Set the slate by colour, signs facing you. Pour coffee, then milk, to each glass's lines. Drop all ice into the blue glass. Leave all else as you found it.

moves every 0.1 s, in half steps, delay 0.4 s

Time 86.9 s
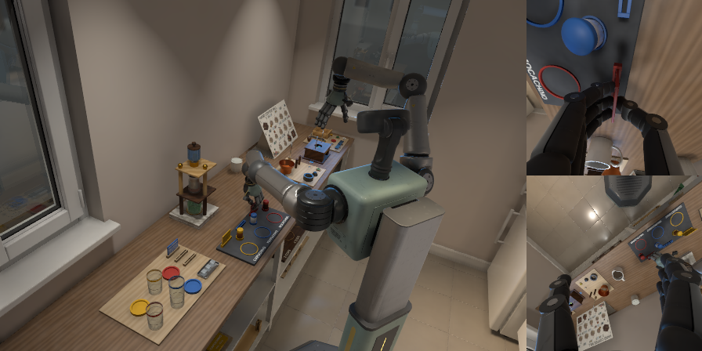C531 R591663641501600499413500450126t500425645i523574647m500574647r477574647e647600589 L513785646517597515411509545000t500509644i523494647m500493646r477493646e513690565

hold
Lt500500499i500499499m500499499r500499499
L500500496t500501499
Lt500504500i500496500m500495500r500496500
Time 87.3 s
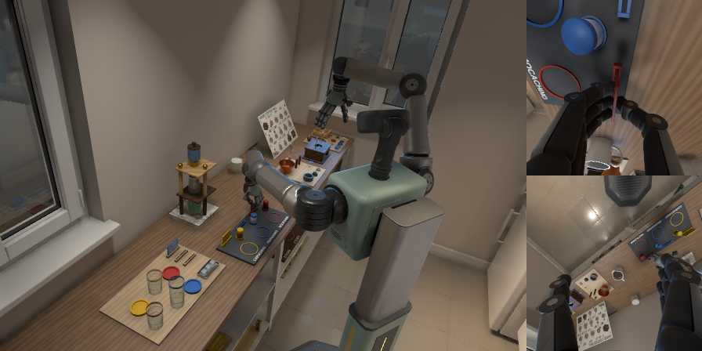C531 R592663641501600499413500450126t500425645i523574647m500574647r477574647e647600589 L513785646517597515411509545000t500510645i523493647m500492647r477492647e513690565

Lt500508500i500490500m500492500r500492500
Lt500506500i500492499r500493500
Li500495499m500496500r500496500
Lt500501500i500499500
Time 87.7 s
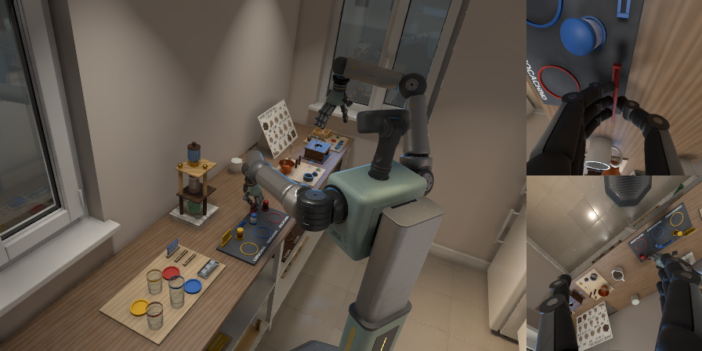C531 R591663641501600499413500450126t500425645i523574647m500574647r477574647e647600589 L513786646517597515411509545003t500511645i523491647m500491646r477491646e514690565

hold
L502494495
L502486495
L500474494
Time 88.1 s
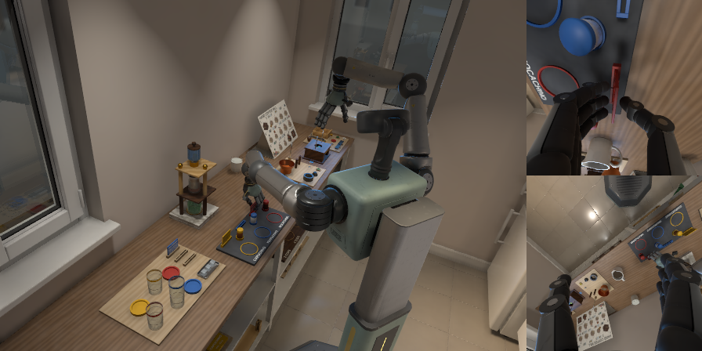C531 R591663641501600499413500450126t500425645i523574647m500574647r477574647e647600589 L513786646517597515411509545016t500518645i523484646m500484646r477484646e514690565

L495462489
L485454480
L468452463498500501500
L450458445497500503500
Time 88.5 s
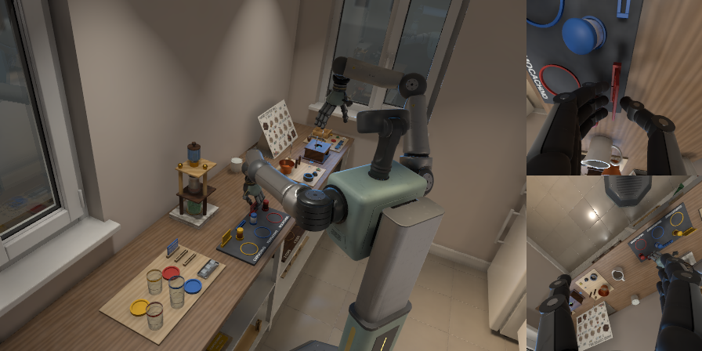C531 R591663641501600499413500450126t500425645i523574647m500574647r477574647e647600589 L513783646517597515411509545017t500518645i523484647m500484646r477484646e512688564

L430468429497500503500
L420474420495500504500
L417480417495500504500
L414482416495500504500
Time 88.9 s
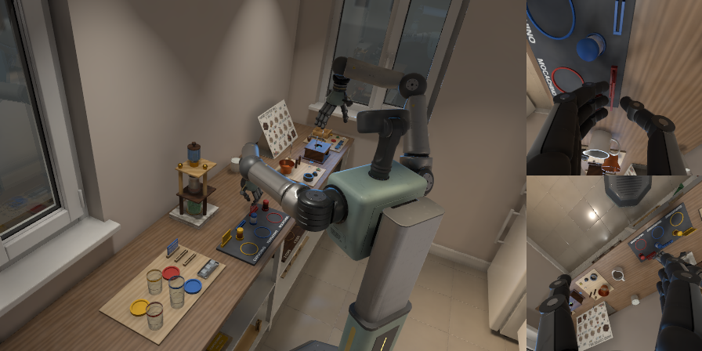C531 R592663641501600499413500450126t500425645i523574647m500574647r477574647e647600589 L506774639515598514411508545017t500518645i523484647m500484646r477484646e500681557

L416488415495500504500e453480443
Re491502504 L417490417495500504500
L417492417495500504500
L418496415493500505500
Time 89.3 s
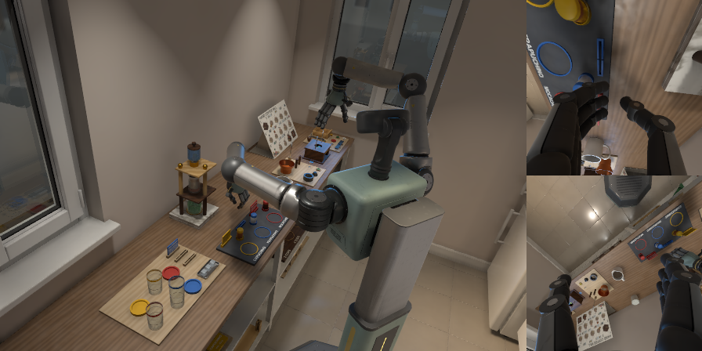C531 R591663641501600499413500450126t500425645i523574647m500574647r477574647e647600589 L487769622512599511411506544017t500518645i523484647m500484646r477484646e485677543

L415496418496500506500
L416502415496500506500
L416506415495502504500
L417506419495502504500e486496465
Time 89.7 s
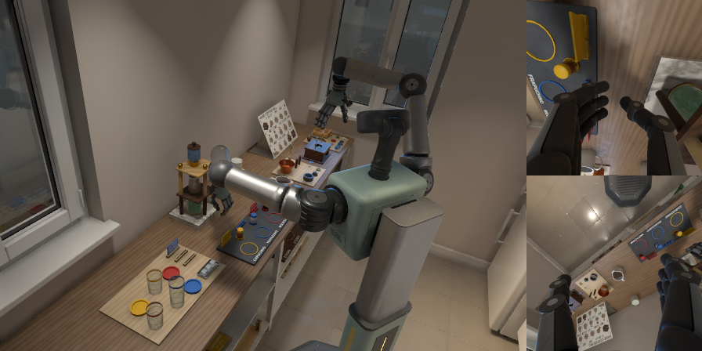C531 R591663641501600499413500450126t500425645i523574647m500574647r477574647e647600589 L471768606509599508410505544017t500518645i523484647m500484646r477484646e478675532

L417510417494500507500e490496470
L417514419494500507500
L417518419496500506500
L427520428498500505500
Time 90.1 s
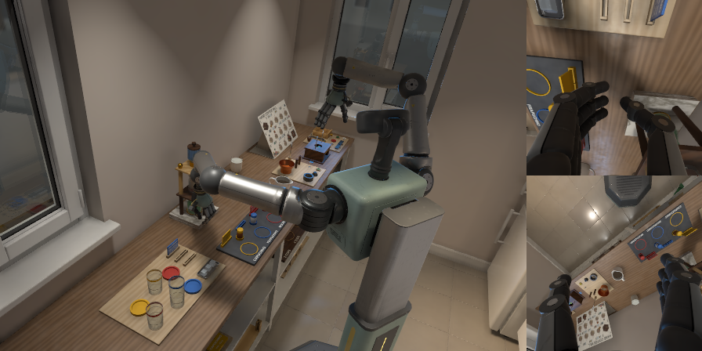C531 R591663640501600499413500450126t500425645i523574647m500574647r477574647e647600589 L452769588506600505411503545017t500518645i523484647m500484646r477484646e473674520

L438522439497500503500
L458520456497500503500
L478514477
L494508490499500503500
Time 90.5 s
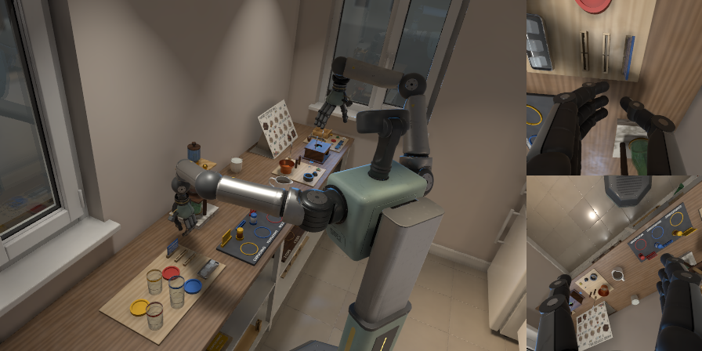C531 R591663641501600499413500450126t500425645i523574647m500574647r477574647e647600589 L431774569502600502411501545017t500518645i523484647m500484646r477484646e470675511

hold
L504498498
hold
hold
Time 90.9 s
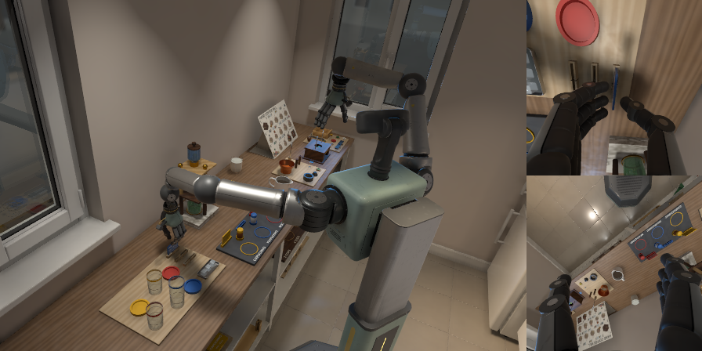C531 R591663641501600499413500450126t500425645i523574647m500574647r477574647e647600589 L425778563501600500411500545017t500518645i523484647m500484646r477484646e470677510

hold
hold
L506496500
L507496501
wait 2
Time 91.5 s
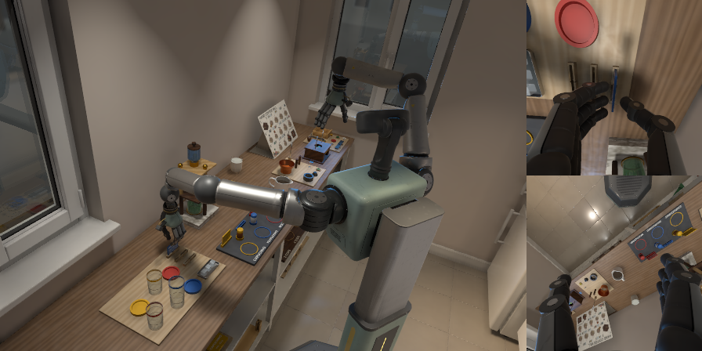C531 R591663641501600499413500450126t500425645i523574647m500574647r477574647e647600589 L424778563500600500411500545017t500518645i523484647m500484646r477484646e470677510

hold
L504504498
L504514498
L503524501500502500500
L503530501
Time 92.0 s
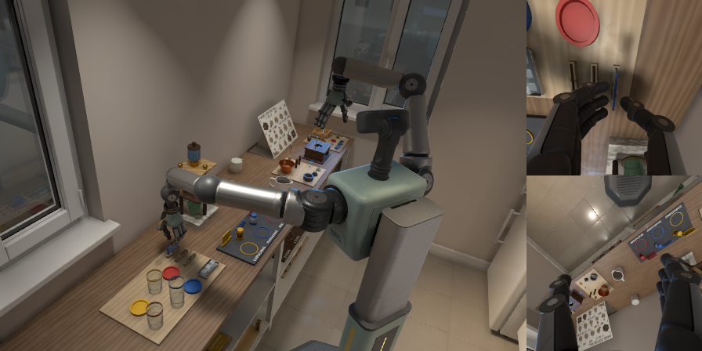C531 R591663641501600499413500450126t500425645i523574647m500574647r477574647e647600589 L425778563500600500411500545017t500518645i523484647m500484646r477484646e470677510

L503526501
L504516498
L504504498501500502500
hold
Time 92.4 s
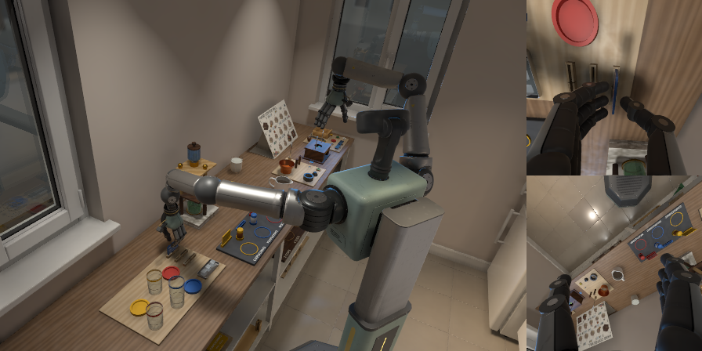C531 R591663641501600499413500450126t500425645i523574647m500574647r477574647e647600589 L425782564501600500411500545017t500518645i523484647m500484646r477484646e470680512

hold
Lt500499500i500502500r500501500
Lt500496500i500505500m500504500r500504500
Li500505500
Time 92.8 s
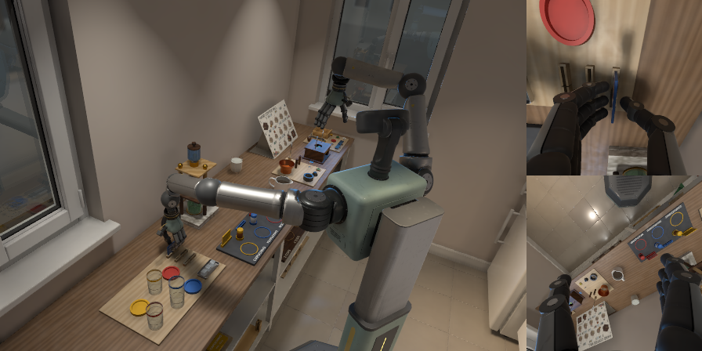C531 R591663641501600499413500450126t500425645i523574647m500574647r477574647e647600589 L425786564500600500411500545017t500518645i523484647m500484646r477484646e470681512

L504498498t500496500i500505500r500504500
Lt500496500i500505500m500504500r500504500
Lt500496500i500505500r500504500
Lt500496501i500505500m500504501r500504501
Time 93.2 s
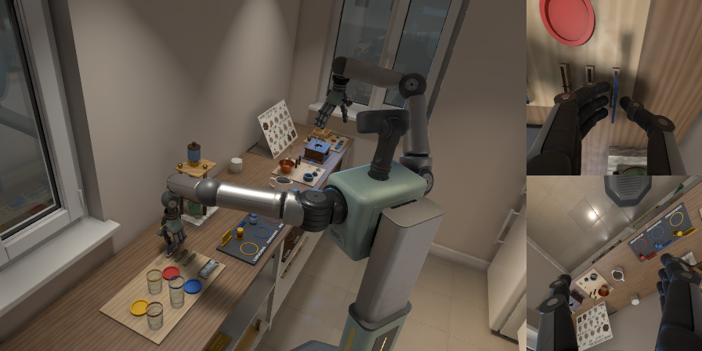C531 R591663641501600499413500450126t500425645i523574647m500574647r477574647e647600589 L425786564500600500411500545013t500516645i523486647m500485646r477486646e470681512

Lt500496500i500505499m500504500r500504500
Lt500501500i500501500m500504500r500505500
Lt500498499i500502499m500501500r500501499
Lt500489495i500506497m500504498r500505497
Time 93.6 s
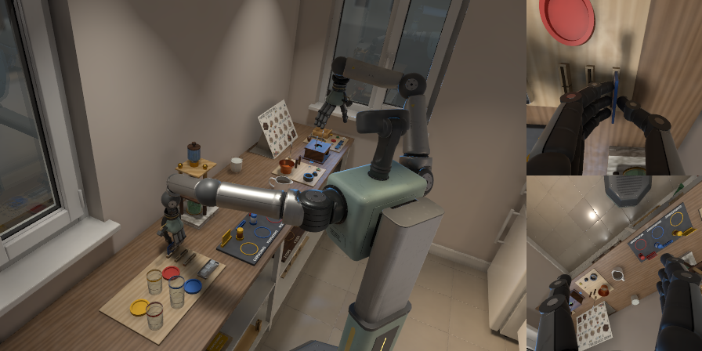C531 R591663641501600499413500450126t500425645i523574647m500574647r477574647e647600589 L425786564500600500411500545005t500512645i523492647m500489646r477490646e470681512

Lt500479490i500510495m500508496r500508496
Lt500474485i500514493m500512494r500512494
L504490498t500476487i500514494
L504482498r500513495
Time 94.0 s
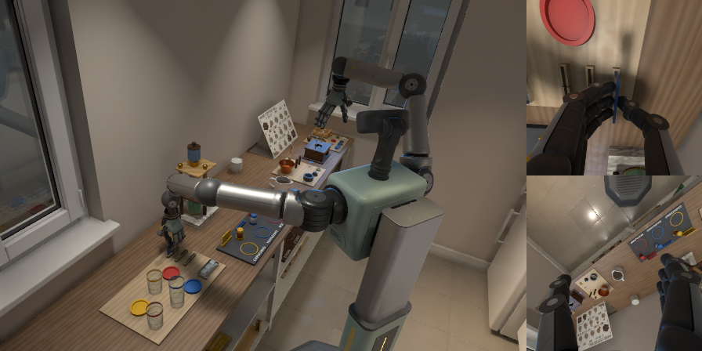C531 R591663641501600499413500450126t500425645i523574647m500574647r477574647e647600589 L425786564500600500411500545003t500512645i523493647m500492647r477493647e470681512

L502470499
L503464501
L504468498
L504478498
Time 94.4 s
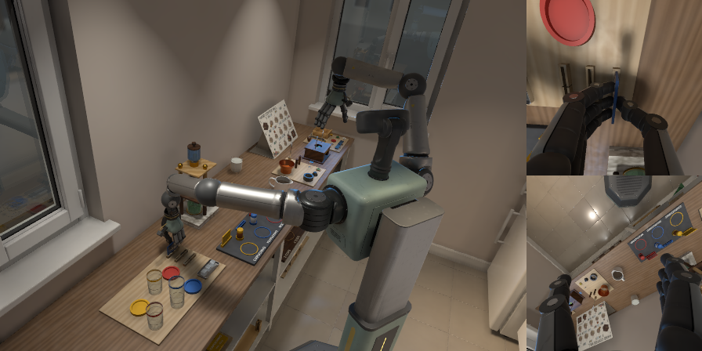C531 R591663641501600499413500450126t500425645i523574647m500574647r477574647e647600589 L425785563500600500411500545000t500509644i523493647m500493646r477493646e470681512

hold
hold
hold
L513492505501500502500
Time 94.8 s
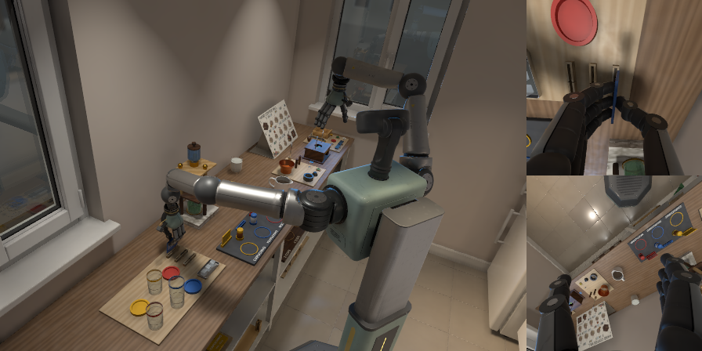C531 R591663641501600499413500450126t500425645i523574647m500574647r477574647e647600589 L425779564500600500411500545000t500509644i523494647m500493646r477493647e470678510

L528488515502500504500
L547480526504500505500
L567476537507500508500e495478478
L584474548509500511500e498480484
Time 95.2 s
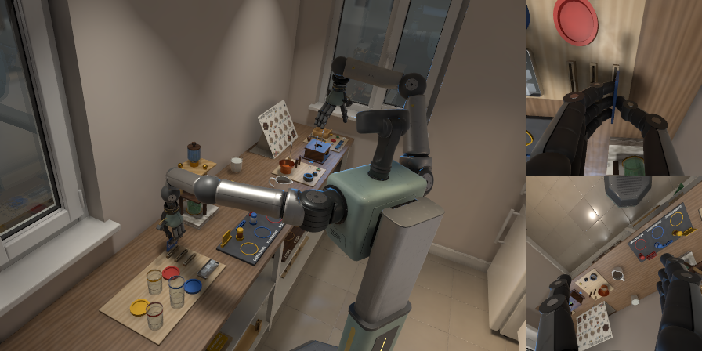C531 R591663641501600499413500450126t500425645i523574647m500574647r477574647e647600589 L425778564500600500411500545000t500509644i523494647m500493646r477493647e470677510

L594474555509500511500
L600476561509500511500
L600480561509500511500
L598486560512500513500
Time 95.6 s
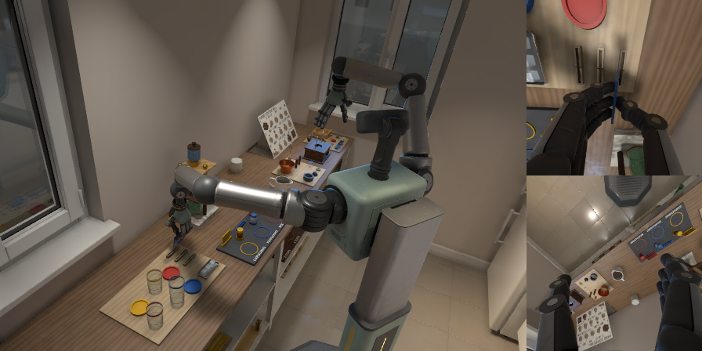C531 R591663641501600499413500450126t500425645i523574647m500574647r477574647e647600589 L434775569496600503411495545000t500509644i523494647m500493646r477493647e469674506

L600490559512500513500
L600496559510500513500e517498562
L598500560509500511500e522496571
L598504560509500511500
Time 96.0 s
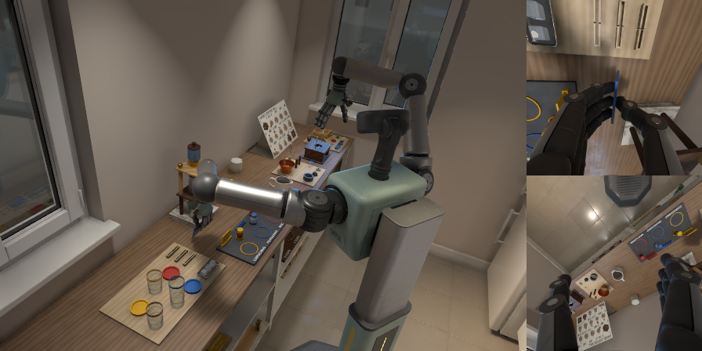C531 R591663641501600499413500450126t500425645i523574647m500574647r477574647e647600589 L454770582487599510412484545000t500509644i523494647m500493646r477493647e469672506

L598510560510500513500
L594516557510502513500
L588522551511502511500
L570524540508500510500
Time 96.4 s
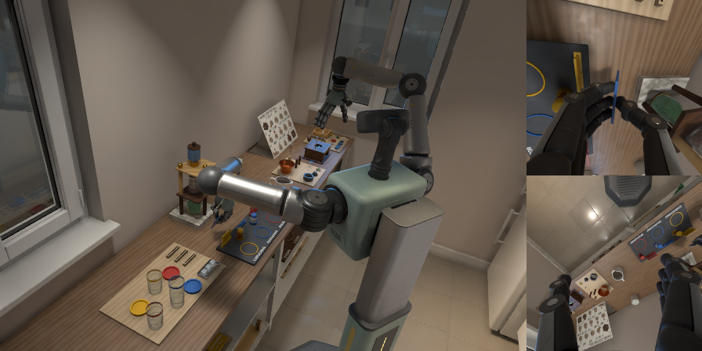C531 R591663641501600499413500450126t500425645i523574647m500574647r477574647e647600589 L474769595477596518414472543000t500509644i523494647m500493646r477493647e472672517

L551524529506500509500e540514557
L530522516t500478487i500514493r500513493e525512535
L514514507503500501500
L504506500
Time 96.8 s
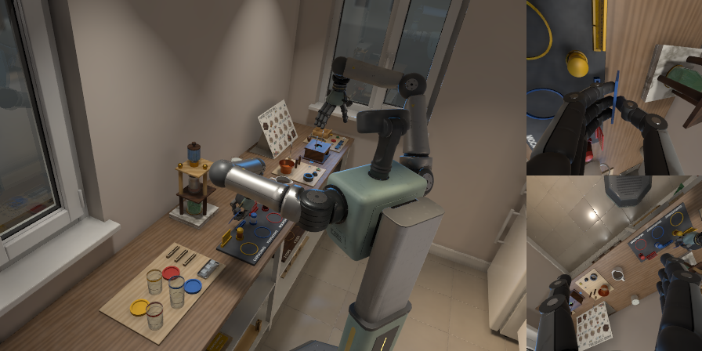C531 R591663641501600499413500450126t500425645i523574647m500574647r477574647e647600589 L496774609468591525418460540000t500509644i523494647m500493646r477493647e482677538

hold
hold
L501498497
hold
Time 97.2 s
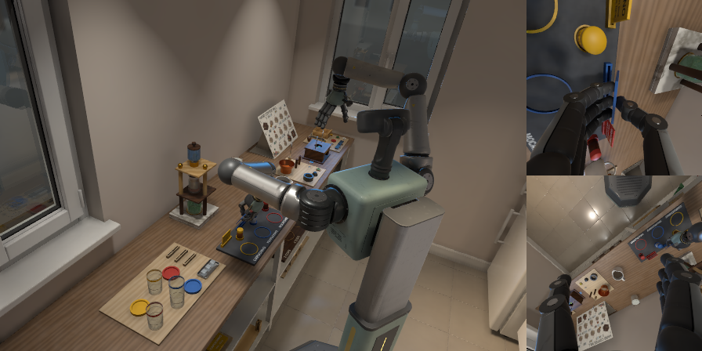C531 R591663641501600499413500450126t500425645i523574647m500574647r477574647e647600589 L502778613465590527419457539000t500509644i523494647m500493646r477493646e486679543

hold
hold
L498500496
hold
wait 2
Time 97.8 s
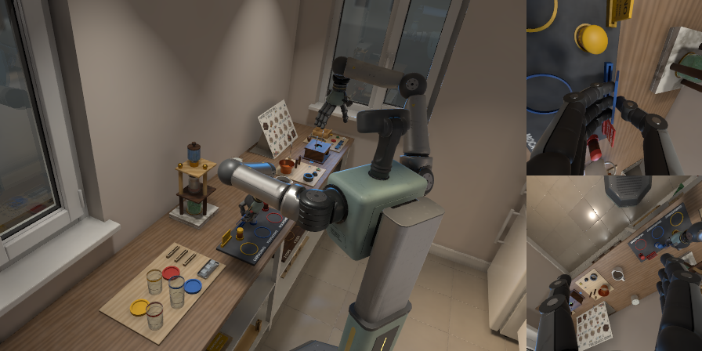C531 R591663641501600499413500450126t500425645i523574647m500574647r477574647e647600589 L502778613465590527419457539000t500509644i523494647m500493646r477493646e486679543

L504500498
L506502498
L507506497
L509506494500498500500
L509506494
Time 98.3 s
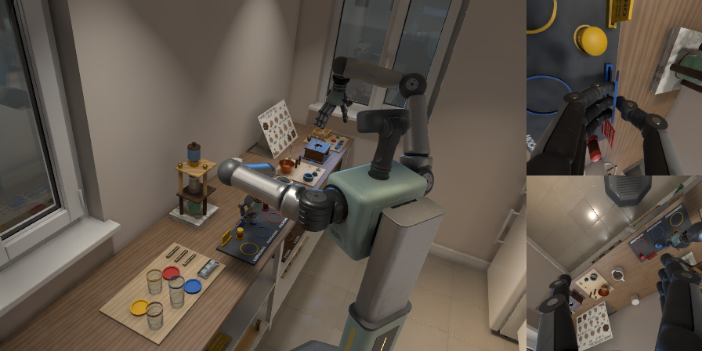C531 R591663641501600499413500450126t500425645i523574647m500574647r477574647e647600589 L501778613466590527419457539000t500509644i523494647m500493646r477493646e485679542

L507506495500500500500
L505506496
L503504497
L502502499
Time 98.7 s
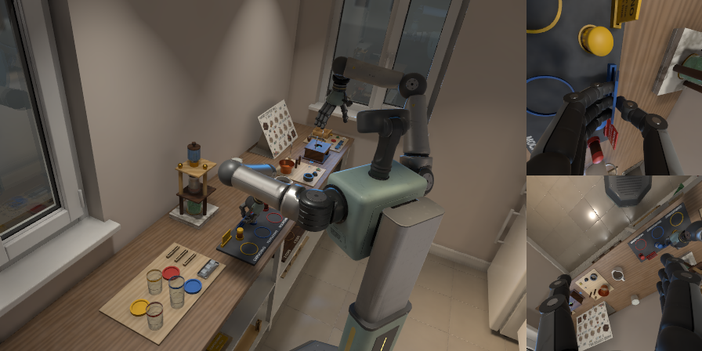C531 R591663641501600499413500450126t500425645i523574647m500574647r477574647e647600589 L503780612465590527418457539000t500509644i523494647m500493646r477493646e486680543

L500502500
L499502498
L499502498
L497502499
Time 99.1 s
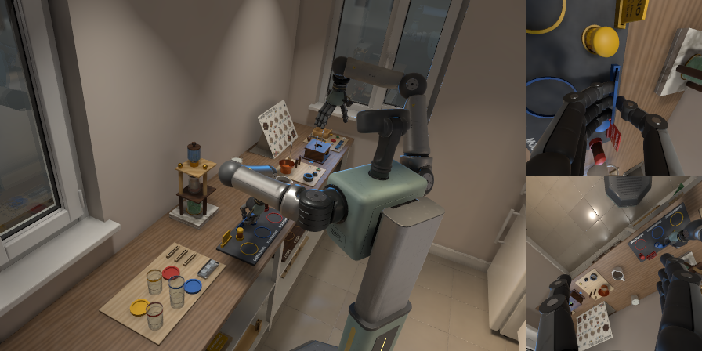C531 R591663641501600499413500450126t500425645i523574647m500574647r477574647e647600589 L504781612466590527419457539000t500509644i523494647m500493646r477493646e486681543

L497502499
L501498497
hold
hold
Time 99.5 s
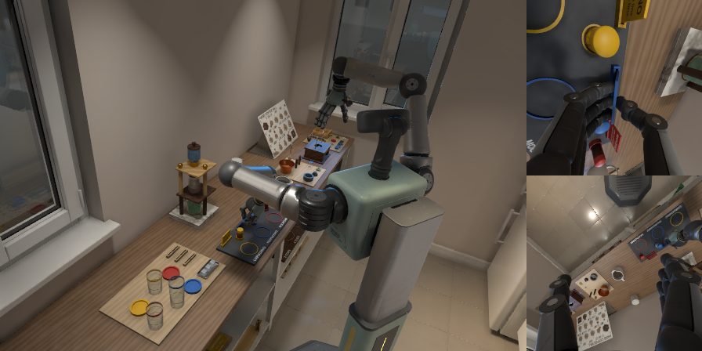C531 R591663641501600499413500450126t500425645i523574647m500574647r477574647e647600589 L503782612466590527418457539000t500509644i523494646m500493646r477493646e486681543

hold
hold
hold
hold
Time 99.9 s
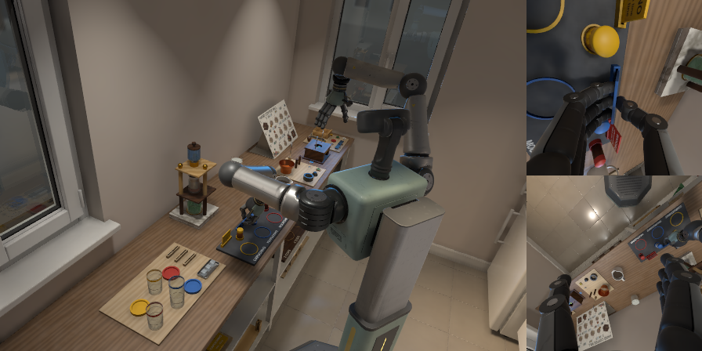C531 R591663641501600499413500450126t500425645i523574647m500574647r477574647e647600589 L503782612465590527418457539000t500509644i523494646m500493646r477493646e486681543

L501498497t500479488i500515493m500512494
L502498495
L504498494499500498500
L505498496498500496500
L502498499494500491500
L494496502491500484500
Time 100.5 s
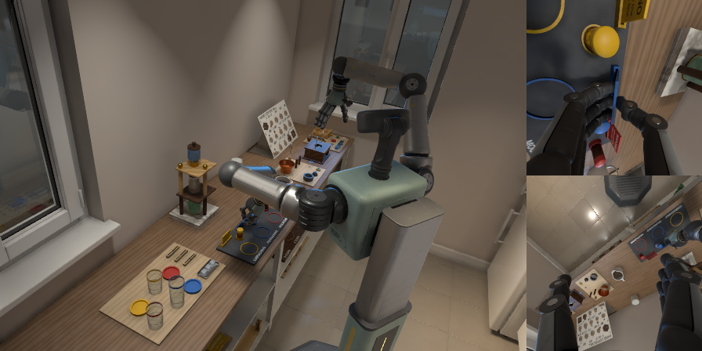C531 R591663641501600499413500450126t500425645i523574647m500574647r477574647e647600589 L503782612465590527419457539000t500509644i523494646m500493646r477493646e486681543

L491494504490500480500
L489494505491500478500
L489494505491500478500
L489494505489500479500
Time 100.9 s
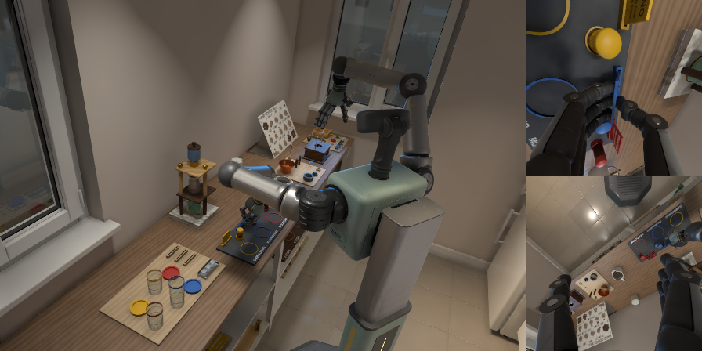C531 R591663641501600499413500450126t500425645i523574647m500574647r477574647e647600589 L503782612472593523416464541000t500509644i523494646m500493646r477493646e485681542

L489496505490500480500
L489496505490500480500
L488496503490500480500
L488498503490500480500
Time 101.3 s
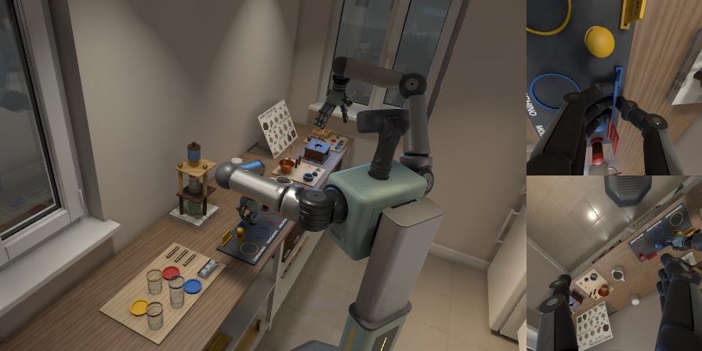C531 R591663641501600499413500450126t500425645i523574647m500574647r477574647e647600589 L501781613487598516411481543000t500509644i523494646m500493646r477493646e483681540

L488500503492498481500
L490500502492498481500
L492502501491500489500
L496504502491500499500
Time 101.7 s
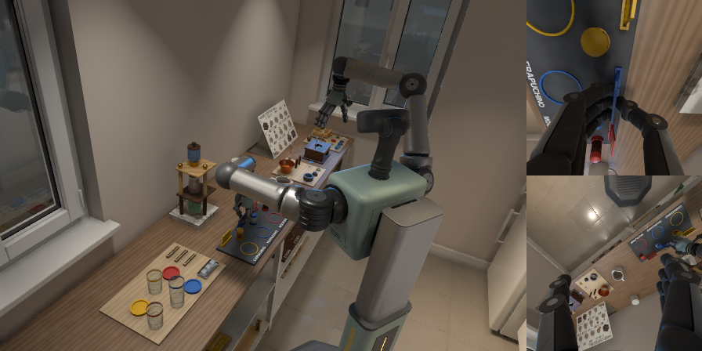C531 R591663641501600499413500450126t500425645i523574647m500574647r477574647e647600589 L499781613500600509410496543000t500509644i523494646m500493646r477493646e484681540

L501508502491500506500
L503510503491500506500
L503508503491500506500
L503508501
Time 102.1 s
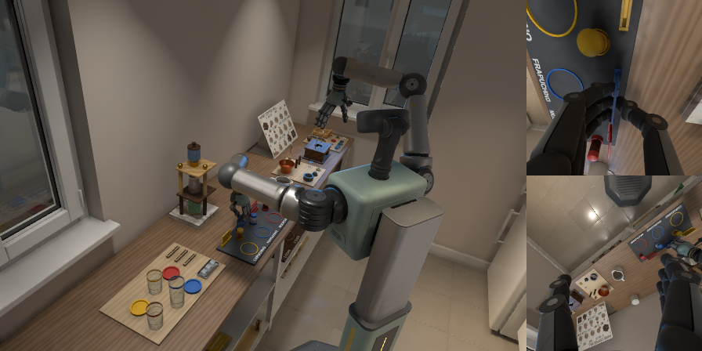C531 R591663641501600499413500450126t500425645i523574647m500574647r477574647e647600589 L497782614511599502410509543000t500509644i523494647m500493646r477493646e487682544

L502508499
hold
hold
hold
